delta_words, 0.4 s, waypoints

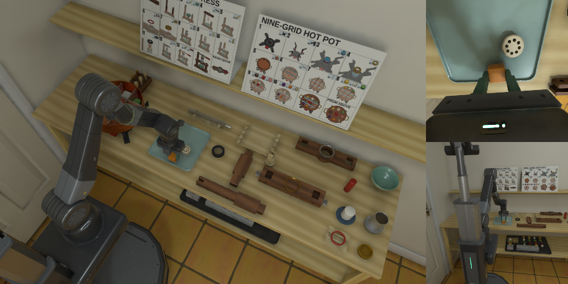R -177 1301 749, 0 100 0, 92 0 -40, 36. Base. Camera 1336, 0 85 53, 100 0 0

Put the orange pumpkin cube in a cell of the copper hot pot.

R left 8 up 67 away 3 tipaway 0 close 5 B500500500
